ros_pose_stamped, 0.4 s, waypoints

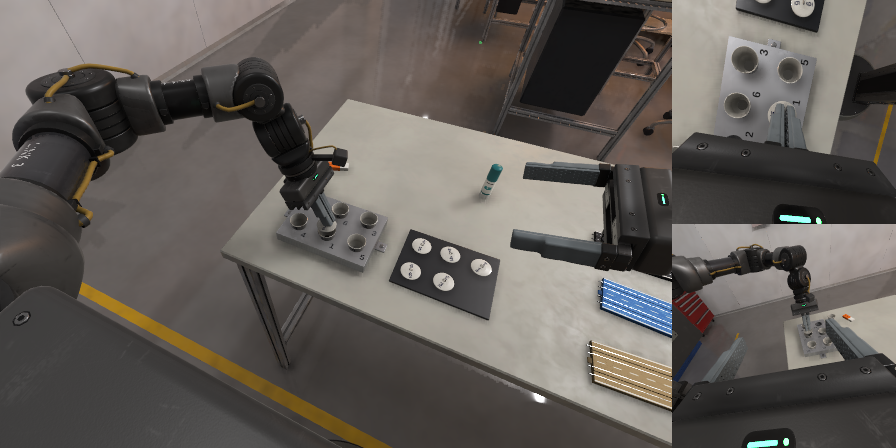R 452 -55 332, 1 97 -24, 100 -1 -1, 110. L 525 243 78, 0 -42 -91, -100 1 0, 2. Camera 120 33 610, 58 27 -77, 43 -90 0
right_pose: {position: {x: 0.4516, y: -0.0547, z: 0.3317}, orientation: {x: -0.564, y: -0.550, z: -0.435, w: 0.436}}
right_gripper: {position: 0.1100}
left_pose: {position: {x: 0.5254, y: 0.2426, z: 0.0785}, orientation: {x: 0.687, y: -0.694, z: 0.152, w: 0.153}}
left_gripper: {position: 0.0022}

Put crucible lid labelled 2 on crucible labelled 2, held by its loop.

right_pose: {position: {x: 0.4511, y: -0.0546, z: 0.3319}, orientation: {x: -0.564, y: -0.550, z: -0.435, w: 0.436}}
left_pose: {position: {x: 0.5475, y: 0.2666, z: 0.1050}, orientation: {x: 0.761, y: -0.612, z: 0.168, w: 0.134}}
left_gripper: {position: 0.0030}
